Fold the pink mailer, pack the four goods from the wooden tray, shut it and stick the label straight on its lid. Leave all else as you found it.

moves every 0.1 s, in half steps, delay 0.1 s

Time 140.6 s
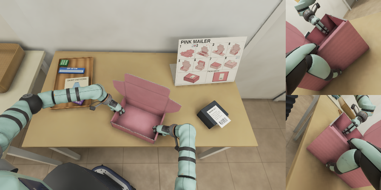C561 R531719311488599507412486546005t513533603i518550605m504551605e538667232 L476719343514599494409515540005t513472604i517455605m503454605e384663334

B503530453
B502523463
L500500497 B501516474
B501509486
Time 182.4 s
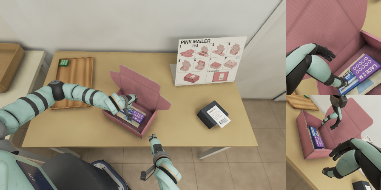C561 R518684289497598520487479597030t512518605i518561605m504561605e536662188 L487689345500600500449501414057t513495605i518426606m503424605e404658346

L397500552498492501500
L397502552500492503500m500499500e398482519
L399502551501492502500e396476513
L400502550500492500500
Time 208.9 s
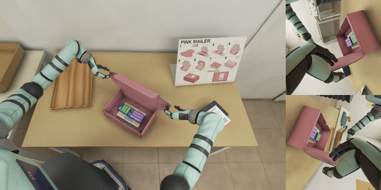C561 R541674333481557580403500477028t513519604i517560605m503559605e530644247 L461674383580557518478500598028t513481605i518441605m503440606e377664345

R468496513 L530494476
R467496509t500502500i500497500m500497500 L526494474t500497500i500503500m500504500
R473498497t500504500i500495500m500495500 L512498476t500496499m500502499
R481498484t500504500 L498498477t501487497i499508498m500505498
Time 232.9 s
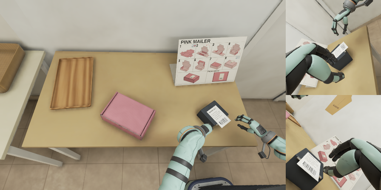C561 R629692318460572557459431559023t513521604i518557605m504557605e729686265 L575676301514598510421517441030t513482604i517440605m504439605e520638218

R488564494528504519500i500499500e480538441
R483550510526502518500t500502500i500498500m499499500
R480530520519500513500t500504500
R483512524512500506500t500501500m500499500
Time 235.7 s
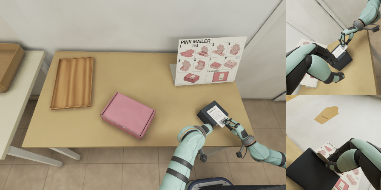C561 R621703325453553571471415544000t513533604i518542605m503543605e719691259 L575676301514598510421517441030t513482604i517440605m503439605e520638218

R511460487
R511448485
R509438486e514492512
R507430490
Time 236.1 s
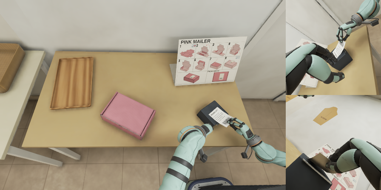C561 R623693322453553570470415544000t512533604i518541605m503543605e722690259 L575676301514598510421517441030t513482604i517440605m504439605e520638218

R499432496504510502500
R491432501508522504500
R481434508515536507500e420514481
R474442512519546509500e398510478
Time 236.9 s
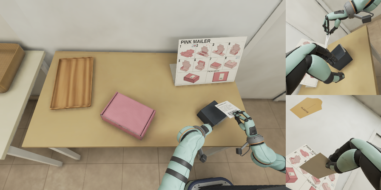C561 R619674324474543587488410541000t512533604i518541605m503543605e704692256 L574676301514598510421517441030t513482604i517440605m504439605e520638218

hold
hold
R500498500
hold
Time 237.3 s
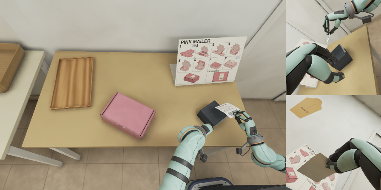C561 R619674325474543587488410541000t512533604i518541605m503543605e704692256 L575676301514598510421518441030t513482604i517440605m504439605e520638218

hold
hold
B500501500
B499504498
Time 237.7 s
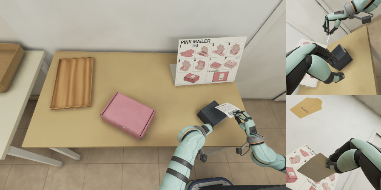C561 R619674325474543587488410541000t512533604i518541605m503543605e704692256 L575676301514598510421517441030t513482604i517440605m504439605e520638218

B498509495
B497515493
B497520491
B496524488
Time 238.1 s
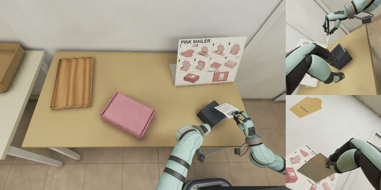C561 R616674324475543587489409541000t512533604i518540605m503543605e699692253 L571676301514598510420517443030t513482604i517440605m504439605e515638219

B495529486
B494534484
B493538482
B492542480
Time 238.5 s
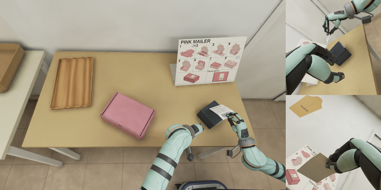C561 R608674321480543588491410542000t512533604i518540605m503543605e687692247 L562676301515598509417517447030t513482604i517440605m504439605e501638222

B492546478
B492550476
B491553474
B490556473
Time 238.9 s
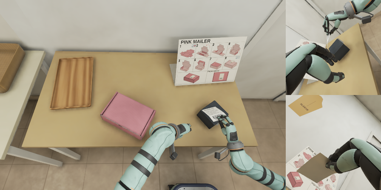C561 R595674318486543589494410542000t512533604i518541605m503543605e669692238 L547676302515598508413517453030t513482604i517440605m504439605e482638227

Rt502510497i499497498m500498499 B490560471
B490563470
R499498498 B490564469
Rt503511496i499496498 B489566468
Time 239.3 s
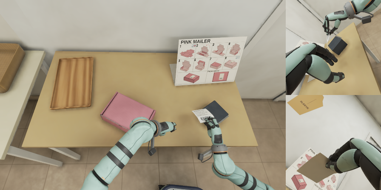C561 R578674316495543590497409542000t512533604i518541605m503543605e645692230 L530676304516598507410517461030t513482604i517440605m504439605e457638236

B489569467
B489570467
B488571466
B488572466
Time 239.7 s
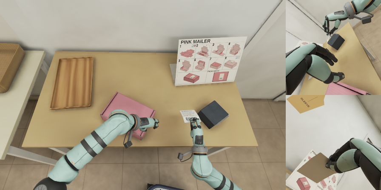C561 R560674316504543590502410543000t513533604i517541605m503543605e617692223 L510676308517598505406517471030t513482604i517440605m504439605e431638248

B488572465
B489572465
B489572465
B489572466
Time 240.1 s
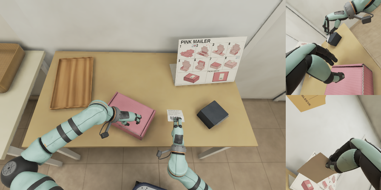C561 R541674317514543589506409542000t513533604i517541605m503543605e588692218 L491676315517598503403517481030t513482604i517440605m504439605e406638264

B488570467
B489569467
B489567467
B489565469
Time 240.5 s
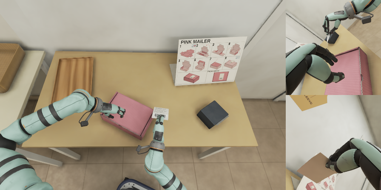C561 R523674320523543588511409541000t513533604i517541605m503543605e559692217 L472676323517598501402518491030t513482604i517440605m503439605e383638281

B489563470
B490560471
B491557473
B491554474
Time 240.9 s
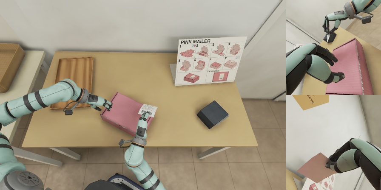C561 R507674325531543585514409540000t513533604i517541605m503543605e534692219 L457676332518598500402518500030t513482604i517440605m504439605e364638298

B491551475
Rt502511496i500497498 B492547477
B493543480
B493539482
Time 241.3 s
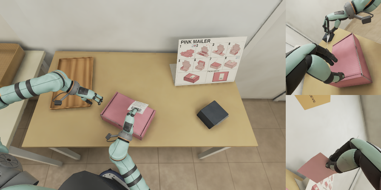C561 R495674329537543583517409539000t512533604i517541605m503543605e515692222 L446676340518598498402518507030t513482604i517440605m504439605e351638313

B494535483
B495530485
B496525488
B496520490
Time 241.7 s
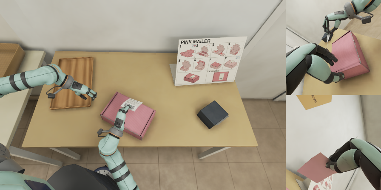C561 R488674333541543581519410538000t512533604i517541605m503543605e502692224 L439676346517598497402518511030t513482604i517440605m504439605e343638323

B497516492
B498511495
B499506497
hold
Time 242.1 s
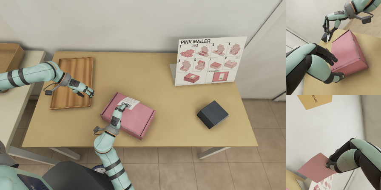C561 R485674334542543580520410538000t512533604i517541605m503543605e498692225 L437676348517598497402518513030t513482604i517440605m504439605e340638327

hold
hold
hold
hold
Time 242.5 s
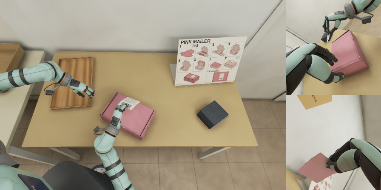C561 R485674334542543580520410538000t512533604i517541605m503543605e498692225 L437676348517598497402517513030t513482604i517440605m504439605e340638327

hold
hold
hold
R505528494505504506500 L532510517498508504500
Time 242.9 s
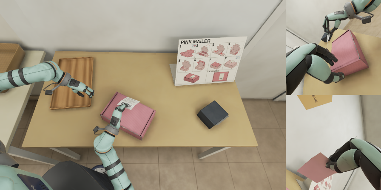C561 R485674334542543580520410538000t512533604i517541605m503543605e498692225 L437676348517598497402517513030t513482604i517440605m504439605e340638327

R509554491507508510500 L561522537497518510500
R506548495503506508500 L573526543498522511500
R502532496 L575526542498520511500
R497524490497500502500 L574526538498520511500
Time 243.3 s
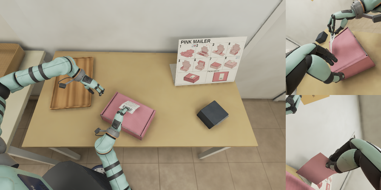C561 R486684333543543580526410534000t512533604i517541605m503543605e494694223 L451682357509599492404511527030t513482604i517440605m504439605e361646337

R493522483495500504500 L573524533500520510500
R492522481494500505500 L578522520500516507500
R493524483491500504500 L583522506499510506500
R494526485491500504500 L583518489
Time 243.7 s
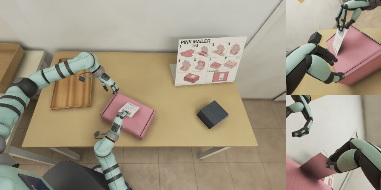C561 R485690330541548577529413539000t512533604i517541605m503543605e492695219 L468688362502599489408506539030t513482604i517440605m504439605e385649341

R494526485489500505500e499504491 L582516478
R493524487487500507500 L582514470503500500500
R496524491490498507500 L577512469
R498514494494498505500 L546506479
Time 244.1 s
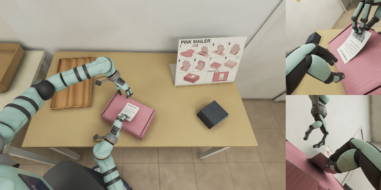C561 R483697328539556573532417546000t512533604i517541605m503543605e491696217 L486692357501599490408505539030t513482604i517440605m504439605e401651339

R499502496
L500496497
hold
L501498494
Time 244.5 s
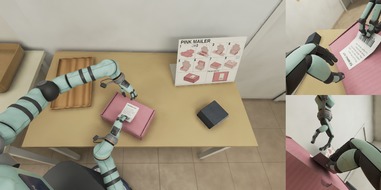C561 R483698327538557573533418547000t512533604i517541605m503543605e491696217 L488693357501599490408505539030t513482604i517440605m504439605e403651339

R499498498500502500500 L508504474
R499498498500504500500 L516512454
R497496500500504500500 L517516446
R497496500500504500500t501511496i500496497 L517516448
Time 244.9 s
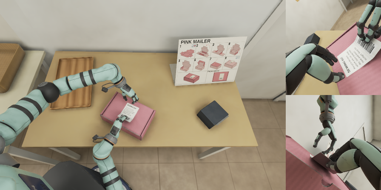C561 R483698328540558571534418547000t512533604i517541605m503543605e490696217 L491696349501600490408505539030t513482604i517440605m504439605e403654338

L510520463
L504524478
L501520487
Rt501508497i500499500m500498499 L500514493
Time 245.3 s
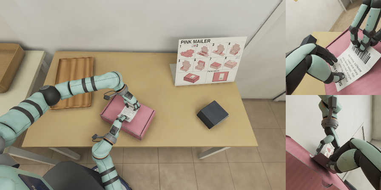C561 R483698328541558571534418547000t512533604i517541605m503544605e489696218 L492701343501600490408505539030t513482604i517440605m504439605e403657336

Rt500503499m500499500 L498506497
Rt500499500i500501500m500501500 L499506498
Rt500498500i500501500m500501500
Rt500498500i500502501m500502500
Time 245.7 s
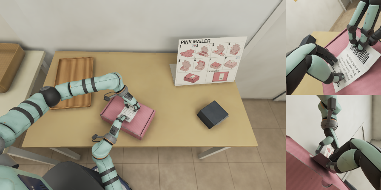C561 R483698328541557571534418547000t512532604i517541605m503544605e489696218 L492701343501600490408505539030t512482604i517440605m504439605e403657336

Rt500498500i500504501m500503500
Rt501495500i500509501m500506500
Rt501493500i500509500m500506500
Rt501493500
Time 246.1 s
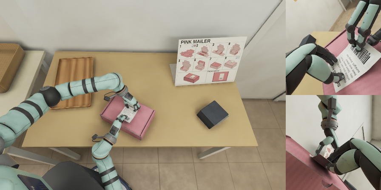C561 R483698328541558571534418547009t512527604i517548606m503550605e489696218 L492701343501600490408504539030t512482604i517440605m504439605e403657336

Rt502494500
R499496498 Lt501499501
hold
R498496497
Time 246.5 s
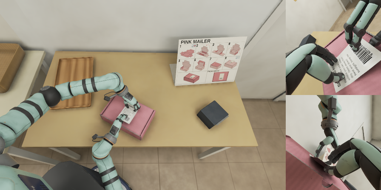C561 R483698328541557571534418547017t512522604i517552606m503552605e489696218 L492701343501600491408504539030t513482605i517440605m504439605e403657336

R495498489t502500501
R492500481
R488500477t500501500
R488500474t499503500 Lt499500500
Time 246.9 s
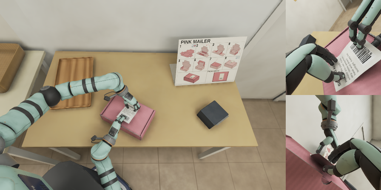C561 R481698325541557571534418547017t514522605i517552606m503552605e488697215 L492701343501600491408504539029t514481605i517440605m504439605e403657336

R488502474t499505500
R487502468t499504500 L500506500499500498500
R488504457499496496500 L502500503
R494510447498492494500 L503494508t499501500
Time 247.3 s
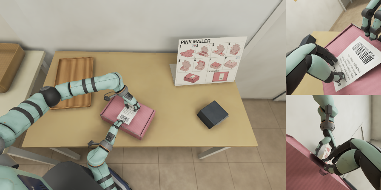C561 R478699317540557571532418547013t513526605i517552606m503552605e488699209 L492701344501600490408505539029t514481605i517440605m504439605e403657336

R503524446496492495500e534502451 L507492513t497501500
R512536452496492495500 L509490516t498501500
R521548470 L509494513t499500500
R526550491 L507502510t501500500
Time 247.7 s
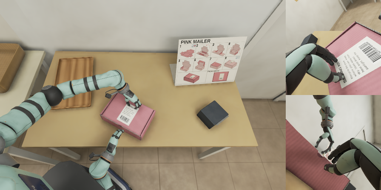C561 R480707308538558572527418551012t513527605i517552606m503552605e494699199 L494700347501599490408505539030t512482605i517440605m504439605e406656336

R523534508 L503506508
R513516515 L498506501
R505504511 L490506483
L481508464t499501500
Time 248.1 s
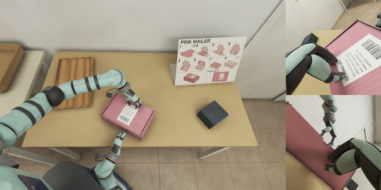C561 R484713310538557572527418551012t513527605i517552606m503552605e496698201 L494701347501600490408505539029t511481604i517440605m504439605e406656336

L477506458
L476506453t503502500
L476506456t504502500
L476506456t504503501
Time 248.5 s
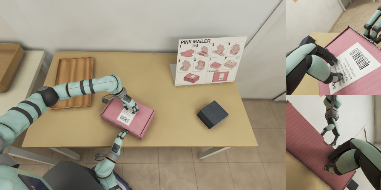C561 R484712310538558572527418551012t513527605i517552606m503552605e496698201 L489701338501600491408505539028t510480604i517440605m504439605e398659336

L477504455t504503501
L476504456t504503501
L476504456t505503501
L478504459
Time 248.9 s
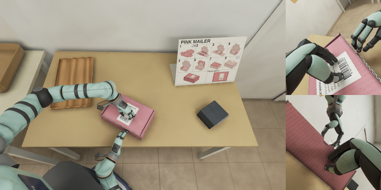C561 R484712310538558572527418551012t513527605i517552606m503552605e496698201 L485701329501600491408505539029t512482604i517440605m504439605e392660336

L487504472
L493504487
hold
hold
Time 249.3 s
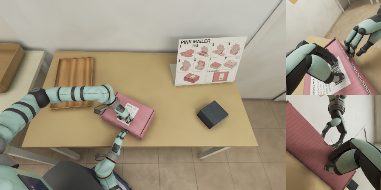C561 R484712310538558572527418551012t513527605i517552606m503552605e496698201 L483701326501600491408505539030t513482605i517440605m504439605e390661336

R518480463500498500500t500498500i500502500m501502500 L490460503
R539460430500496500500t500492500i500508500m501508500e551490431 L475422513500496497500
R563456430502494499500t500487500i500513500m500513500e575476429 L451422528501490494500t499499500
R585462444502490499500m500511500 L428444544503486493500t497499500
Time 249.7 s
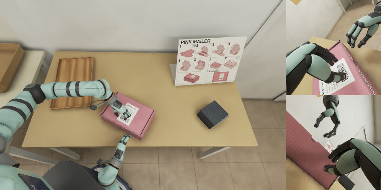C561 R492706300536558573526418552026t513520605i517559606m504559605e505696189 L477690330504600491407507536032t515484605i517440605m504439605e383654339

R594464452502490499500 L415460554503484490500t497498500
R595464454502492499500t500497500 L413466558503482490500
R595462454500490500500e582434443 L412466559503482493500
R595462454500490500500e579424445 L412466556503484493500
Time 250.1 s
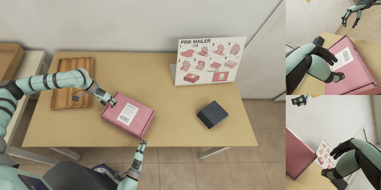C561 R513699289530558576521418554039t513514605i518565606m504565605e524684175 L459682343511599495404512523030t513482605i517440605m504439605e361647337

R595464454502492499500e567418446 L415466556501484492500
R587466457502492499500 L421468552503484493500
R552478473 L451480531502490496500
R517492490
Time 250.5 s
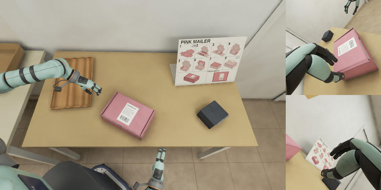C561 R530692281525557578518418555039t513513605i517565606m504565605e535668166 L443676353517598498402517513030t513482605i517440605m504439605e347640331

R502498499500500500500
hold
L499498498
hold
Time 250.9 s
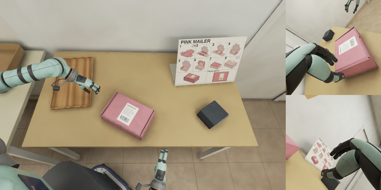C561 R530692281525557578518418555039t513513605i517565606m504565605e535668165 L443676354517599498402517513030t513482605i517440605m504439605e347640331

hold
hold
hold
hold
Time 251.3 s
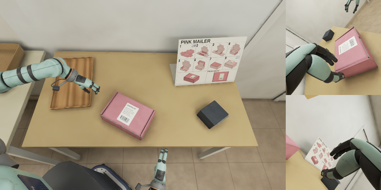C561 R530692281525557578518418555039t513513605i517565606m504565605e535668165 L443676354517599498402517513030t513482605i517440605m504439605e347640331

hold
R500498497
hold
hold
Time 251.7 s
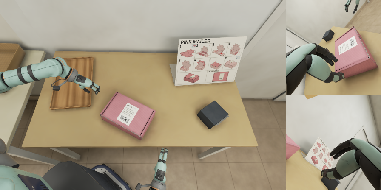C561 R530692281525557578518418555039t513513605i517565606m504565605e535668165 L443676354517599498402517513030t513482605i517440605m504439605e347640331

hold
hold
hold
hold
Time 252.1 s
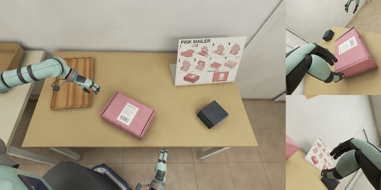C561 R530692281525557578518418555039t513513605i517565606m504565605e535668165 L443676354517599498402517513030t513482605i517440605m504439605e347640331

done
